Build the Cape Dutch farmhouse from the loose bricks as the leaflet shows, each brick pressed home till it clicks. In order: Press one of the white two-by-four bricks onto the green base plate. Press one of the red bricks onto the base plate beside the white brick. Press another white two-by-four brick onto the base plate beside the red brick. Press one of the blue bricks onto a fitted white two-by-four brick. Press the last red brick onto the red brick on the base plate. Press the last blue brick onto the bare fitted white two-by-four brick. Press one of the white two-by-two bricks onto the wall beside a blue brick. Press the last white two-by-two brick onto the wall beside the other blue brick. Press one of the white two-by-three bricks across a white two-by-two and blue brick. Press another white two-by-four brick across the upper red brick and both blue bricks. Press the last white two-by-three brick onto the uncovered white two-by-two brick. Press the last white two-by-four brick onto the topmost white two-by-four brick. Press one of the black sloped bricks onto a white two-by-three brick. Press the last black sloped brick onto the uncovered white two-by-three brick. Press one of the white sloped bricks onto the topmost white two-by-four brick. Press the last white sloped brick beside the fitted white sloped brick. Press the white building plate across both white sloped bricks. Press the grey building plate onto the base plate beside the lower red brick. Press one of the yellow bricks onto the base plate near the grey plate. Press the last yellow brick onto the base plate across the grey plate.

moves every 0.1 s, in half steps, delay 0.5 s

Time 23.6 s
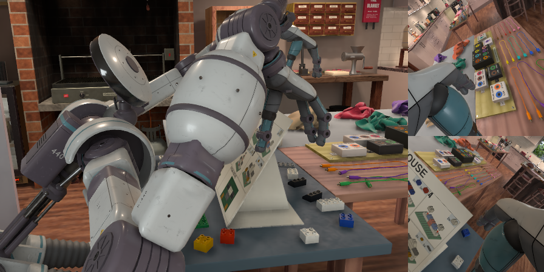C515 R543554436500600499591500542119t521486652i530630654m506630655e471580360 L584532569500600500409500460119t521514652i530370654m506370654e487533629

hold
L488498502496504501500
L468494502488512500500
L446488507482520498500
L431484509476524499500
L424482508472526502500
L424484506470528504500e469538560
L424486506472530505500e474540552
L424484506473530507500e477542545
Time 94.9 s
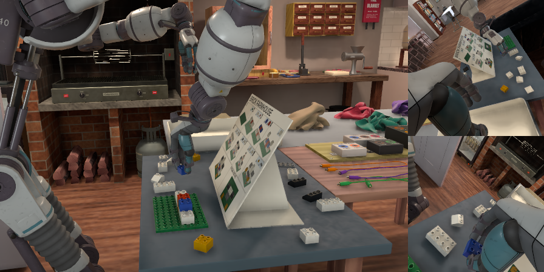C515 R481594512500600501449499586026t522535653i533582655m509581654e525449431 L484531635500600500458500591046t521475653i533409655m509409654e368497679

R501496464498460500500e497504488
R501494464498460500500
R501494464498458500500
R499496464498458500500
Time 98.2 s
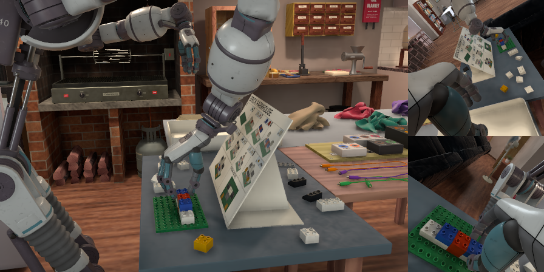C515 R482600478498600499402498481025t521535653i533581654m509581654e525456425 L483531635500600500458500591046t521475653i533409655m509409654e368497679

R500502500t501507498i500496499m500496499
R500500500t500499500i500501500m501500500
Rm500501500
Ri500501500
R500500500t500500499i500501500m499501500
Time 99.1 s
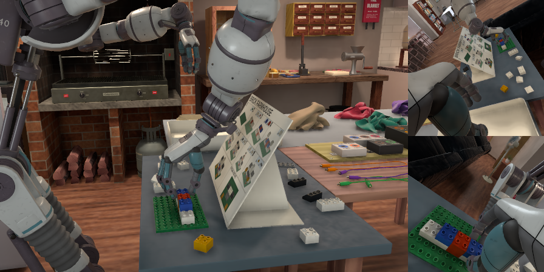C515 R482600478499600499402498481029t521533653i534583654m509582654e525456425 L483531635500600500458500591046t521475653i533409655m509409654e368497679

R523448475500508500500i500507500m500507500
R540448451500518500500i500503500
R557456428500532500500e427478372
R566468415500542500500e417492367
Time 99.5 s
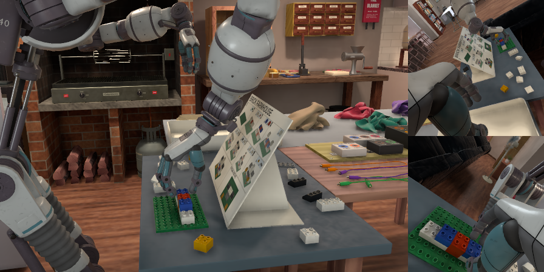C515 R482598478498600499402498481038t521529653i534588655m509587654e524455424 L484531635500600500458500591046t521475653i533409655m509409654e368497679

R571478410500548500500e409506368 Le500494500
R571484410500548500500e406516381
R570486413498548500500e410526396
R570482417498548498500e419514420
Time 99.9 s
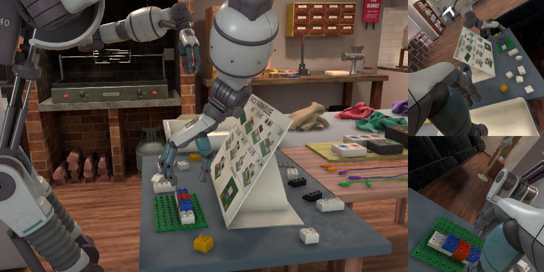C515 R486588473498600499401498487055t521520653i534596655m509596654e517448412 L483531635500600499458500591046t521475653i533409655m509409654e368497679

R568482419498546498500e430500438
R564488417498544498500e444496457
R568484417498546498500e451494466
R572480414498548498500e459484475
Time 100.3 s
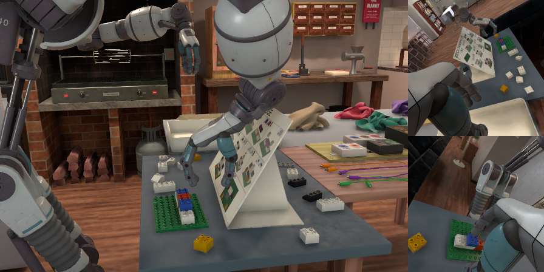C515 R502582453498600501403498523056t521520653i534596655m509596654e499448385 L483532634500600500458500591046t521475653i533409655m509409654e368496679

R572484412498548498500e470484484
R570490413498546498500e476486489
R559502426498536498500e482510486
R544520446498522498500e488536483
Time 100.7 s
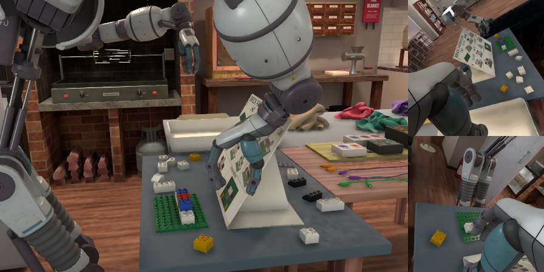C515 R515579437499600501415498553056t521520653i534596655m509596654e483451371 L483531635500600500458500591046t521475653i533409655m509409654e368496679

R526522470498510498500e495532489
hold
hold
R498498502
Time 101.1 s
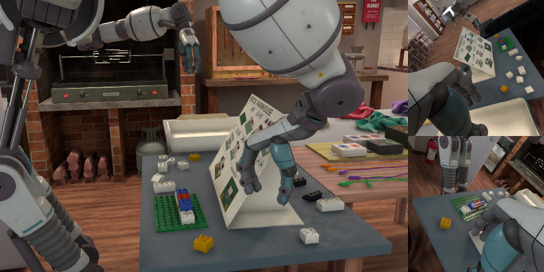C515 R530575419500600501438499579056t521520653i534596655m509596654e476448366 L483531635500600500458500591046t521475653i533409655m509409654e368496679

hold
hold
R502502502502500500500
R507502507
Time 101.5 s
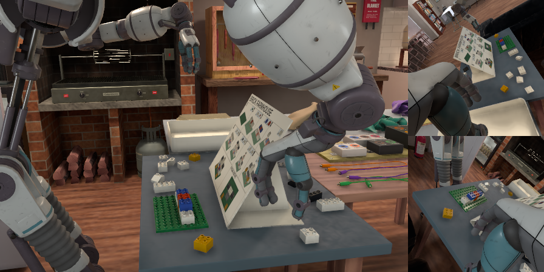C515 R535579413500600500444500583056t521520653i534596655m509596654e474454364 L484531634500600500458500591046t521475653i533409655m509409654e368496679

R509502511e495530491
R514502514502500500500e492544487
R516504516e490552485
R520504518502500500500e488558485
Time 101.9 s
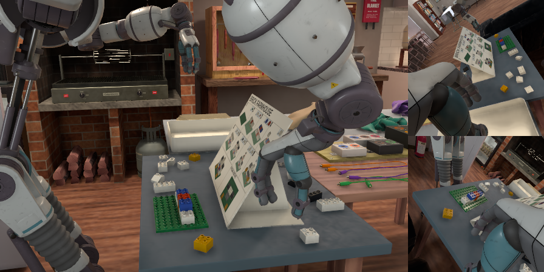C515 R535579413500600500444500583056t521520653i534596655m509596654e474453364 L483531635500600500458500591046t521475653i533409655m509409654e368496679

R523504519502502500500e488566485
R527504519502504500500e487574490
R529500519502504498500e487576492
R528502517502506498500
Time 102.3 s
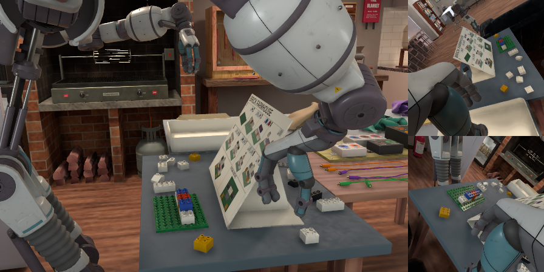C515 R537579416500600501444499583056t521520653i534596655m509596654e473459362 L483531635500600500458500591046t521475653i533409655m509409654e368496679

R532500514500508498500
R532502510500510498500e486592502
R531504508500512498500e487588506
R529504502498514498500e485586508
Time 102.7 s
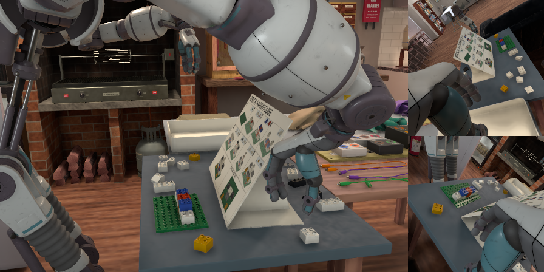C515 R542579420500600503445498584056t521520653i534596655m509596654e471473360 L484531635500600500458500591046t521475653i533409655m509409654e368496679

R526504501498516500500e487584512
R524504499498516500500e490578515
R522504497498516500500e490572517
R517508494498514502500e490566519
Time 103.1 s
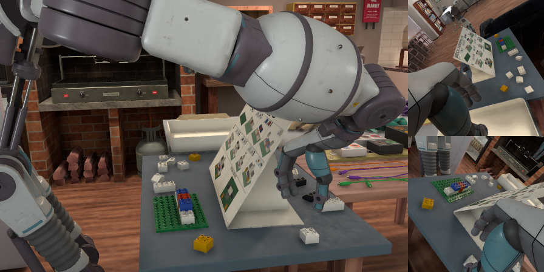C515 R549580422502600503450498587056t521520653i534596655m509596654e468491359 L483531635500600500458500591046t521475653i533409655m509409654e368496679

R513510494498514502500e492560519
R512506497498512502500e492550517
R506506497498510502500e494540515
R506504497498508500500e495528511
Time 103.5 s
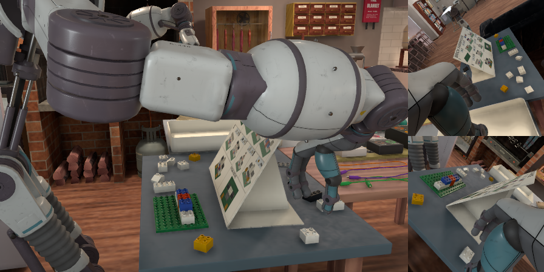C515 R554580422502600502459499591056t521520653i534596655m509596654e466508361 L483531635500600500458500591046t521475653i533409655m509409654e368496679

R504502498498506500500e497518506
hold
hold
hold
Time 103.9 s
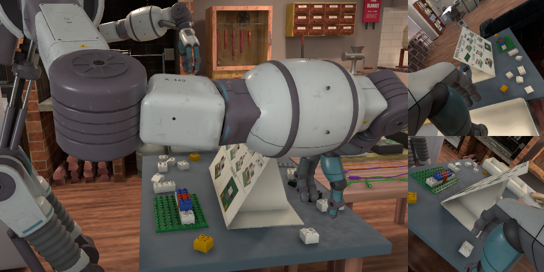C515 R557582421500600501469499595056t521520653i534596655m509596654e464521365 L483531635500600500458500591046t521475653i533409655m509409654e368496679

hold
R499512510500502500500
R499524522500504500500
R499540536500506500500
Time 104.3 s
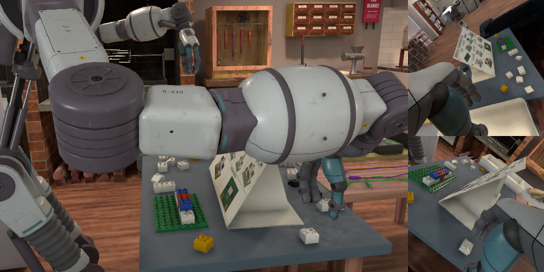C515 R557583421500600500472500596056t521520653i534596655m509596654e463525367 L483531635500600500458500591046t521475653i533409655m509409654e368496679

R497546543500508500500
R496552545500508500500
R497550541500508500500
R498544531500508500500
R498534516
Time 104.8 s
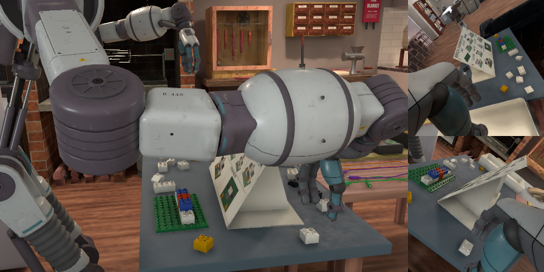C515 R557585423500600500473500596056t521520653i534596655m509596654e463527368 L483531635500600500458500591046t521475653i533409655m509409654e368496679

R499518506502502498500
hold
R500500500
hold
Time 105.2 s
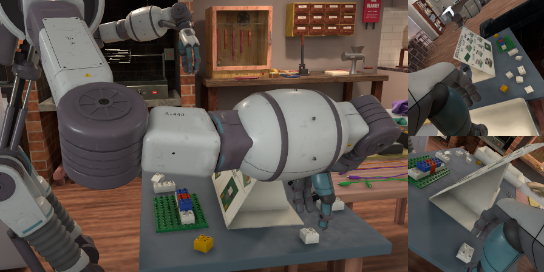C515 R557595432499600500479500598056t521520653i534596655m509596654e463534371 L483531635500600500458500591046t521475653i533409655m509409654e368496679

hold
hold
R500516498500502500500t500504500i500497500m500497500
R499530496t500508500i500493500m500493500
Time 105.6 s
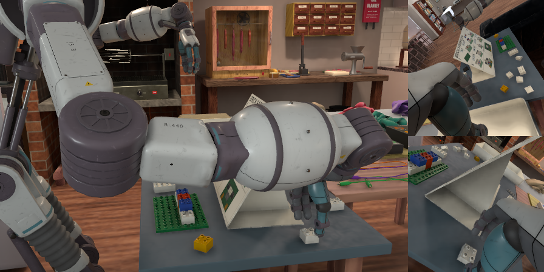C515 R557599434500600500481500598056t521520653i534596655m509596654e462536372 L484531635500600500458500591046t521475653i533409655m509409654e368496679

R498534496t500511500i500490500m500490500
R500524498t500511500i500489500m500489500
R500514500t500509500i500489500m500489500
Rt500508500i500489500m500489500
Rt500501501i500499500m500499500
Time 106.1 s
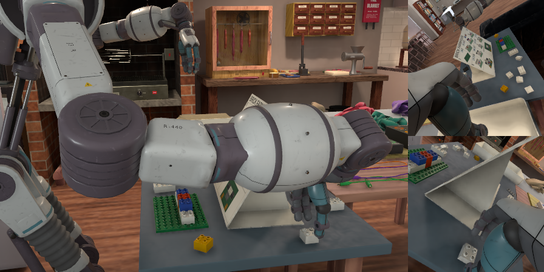C515 R557600434500600500482500598055t521521653i534596655m509596654e462537373 L483531635500600500458500591046t521475653i533409655m509409654e368496679

Rt501508498i499497499m500497498
Rt502520494i498493497m499493496
Rt503528490i498487495m499488494
Rt503526491
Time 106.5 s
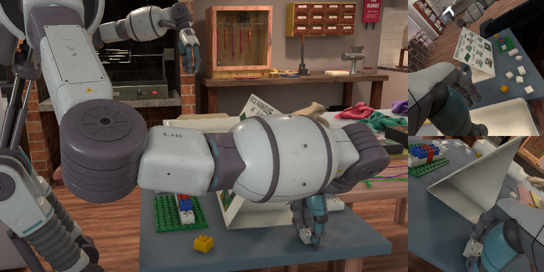C515 R556606434500600500482500598029t521533653i534582655m509582655e461539374 L483531635500600500458500591046t521475653i533409655m509409654e368496679

Rt503527492i498484496m500485495
R500496500
R498478498500496500500t503527491
R489462493500488500500
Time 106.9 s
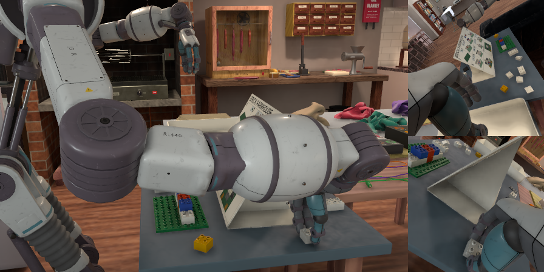C515 R556606433500600500482500598026t521535653i533582655m509581654e461539374 L483531635500600500458500591046t521475653i533409655m509409654e368496679

R465456482500472500500
R436462470500458502500
R415474464498448502500
R401484468498442502500
